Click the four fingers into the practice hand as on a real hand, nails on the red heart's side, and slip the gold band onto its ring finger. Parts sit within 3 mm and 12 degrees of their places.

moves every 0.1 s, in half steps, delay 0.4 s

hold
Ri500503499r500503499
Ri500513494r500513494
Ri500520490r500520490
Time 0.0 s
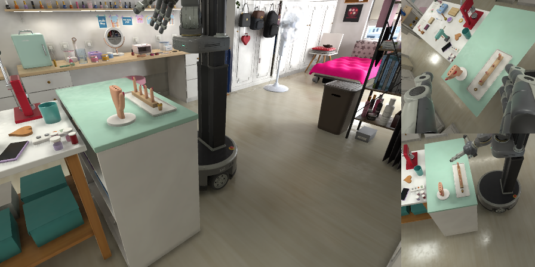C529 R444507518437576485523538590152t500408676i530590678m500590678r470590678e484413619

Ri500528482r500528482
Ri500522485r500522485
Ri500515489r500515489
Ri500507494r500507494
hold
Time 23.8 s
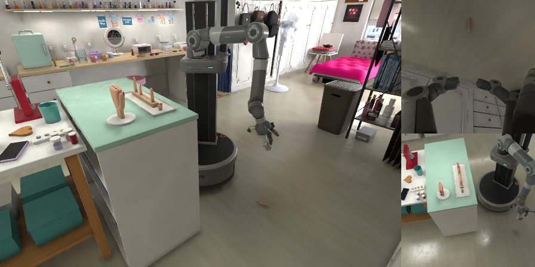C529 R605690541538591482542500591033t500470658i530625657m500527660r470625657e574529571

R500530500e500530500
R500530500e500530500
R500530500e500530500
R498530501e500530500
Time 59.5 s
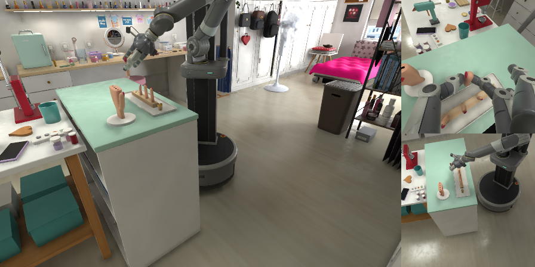C529 R410558523430571492485496599009t500482675i530595676m500515677r470603673e535474579

R500488468499464498500
R500488468497464500500
R498486470497464500500
R500488468500464500500
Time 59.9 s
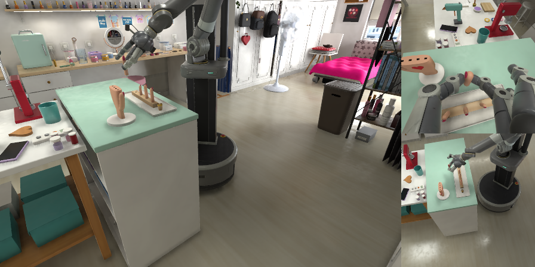C529 R410556516435571473457496590009t500482675i530595676m500515677r470603673e525464591

R498490477500472500500
R500492486499482498500
R502494489499486498500
R499496488500486500500
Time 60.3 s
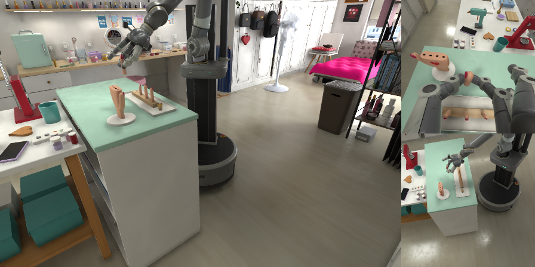C529 R411553508445571455434496575009t500482675i530595676m500515677r470603673e507456603

R498494487500486500500
R501494487499486498500
R501494487499484498500
R500492486500484500500
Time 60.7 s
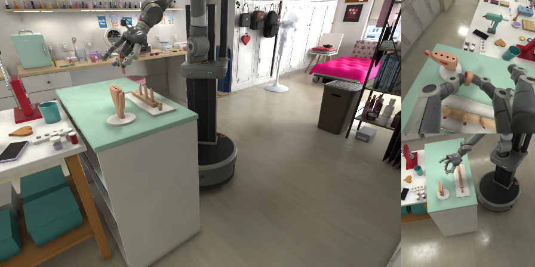C529 R411551504454571447422496563009t500482675i530595676m500515677r470603673e495454609

R500492486500482500500
R501494484500480500500
R499492481500478500500
R500490476500474500500
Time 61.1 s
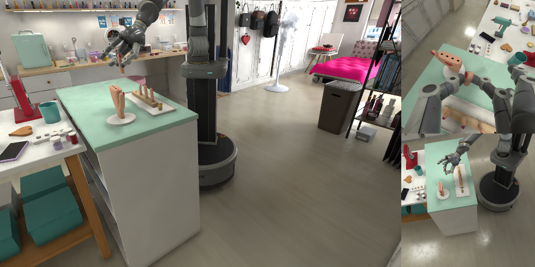C529 R411550501460571442416497554009t500482675i530595676m500515677r470603673e491454610

R500490473500468500500
R498490470497464500500
R497492468497464500500
R498496465500464500500
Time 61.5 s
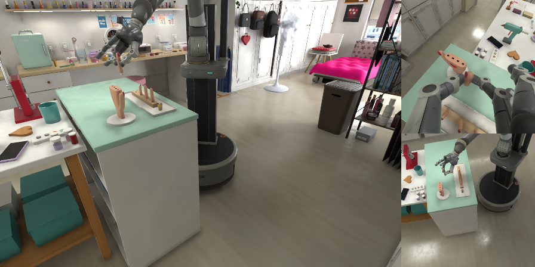C529 R411548497469571437409496541009t500482675i530595676m500515677r470603673e489454608

R499498464500462500500
R498500465500462500500
R497500468499462498500
R499500467499464498500
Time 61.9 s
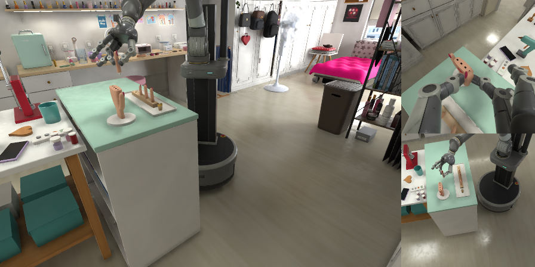C529 R411546490486571431401497516009t500482675i530595676m500515677r470603673e485456600

R498500465500464500500
R499500464500462500500
R498502462499464498500
R496502463499464498500
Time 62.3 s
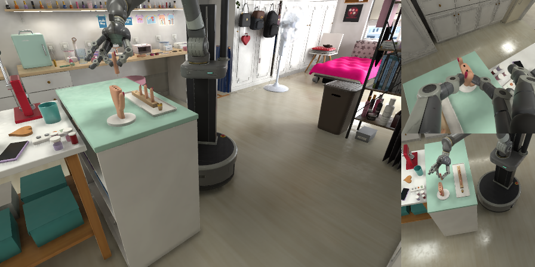C529 R411546482507571430401497487009t500482675i530595676m500515677r470603673e478461589

R499508471497470500500
R499518481497480500500
R500516490500490500500
R499508496
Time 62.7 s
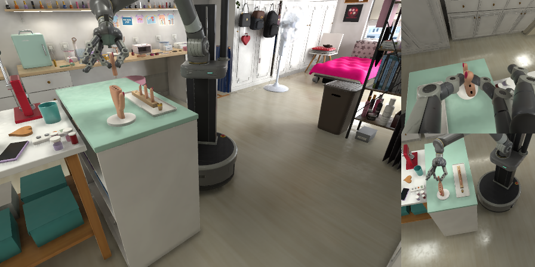C529 R411546474526571435408497460009t500482675i530595676m500515677r470603673e468469578

hold
hold
R502502499
R503516498497502500500
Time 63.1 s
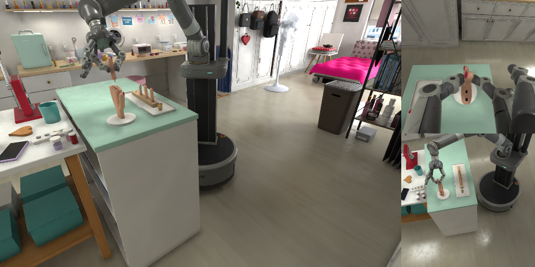C529 R411549469537571440416497445009t500482675i530595676m500515677r470603673e461476571

R504530499496502501500
R503534500
R500530500
R500526500
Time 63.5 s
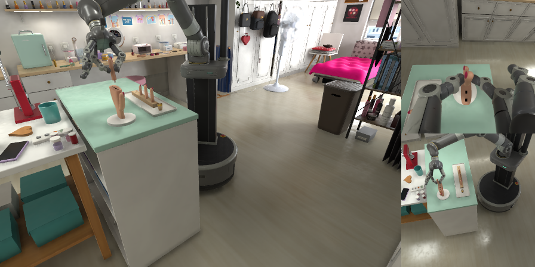C529 R411549469537571440416497445009t500482675i530595676m500515677r470603673e461476571

R498524501501502502500
hold
hold
R499508498
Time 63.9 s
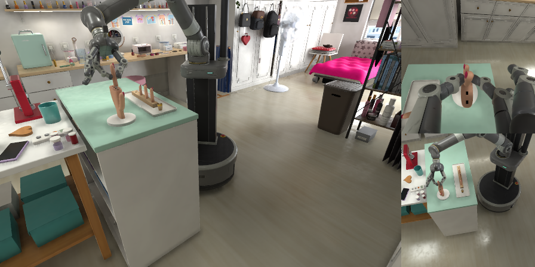C529 R412555468536569438416496446009t500482675i530595676m500515677r470603673e460477570

R499492498
R500478497
R500466500
R500476503
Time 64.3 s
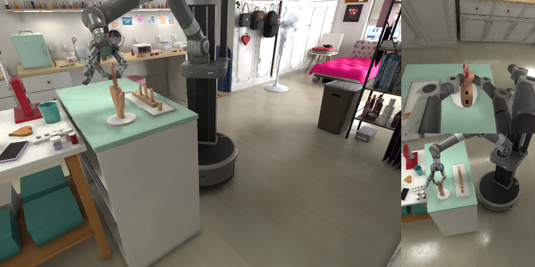C529 R412556469535569437416495447009t500483674i530595676m500515677r470603673e460477571

hold
hold
hold
hold
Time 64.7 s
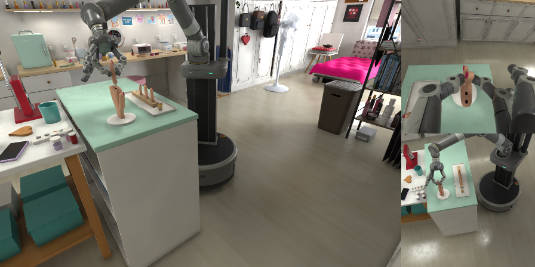C529 R412551469535570438416495447009t500482674i530595676m500515677r470603673e461476572

hold
R500512500500500503500
R500524500500502503500
R502530499
R500528500
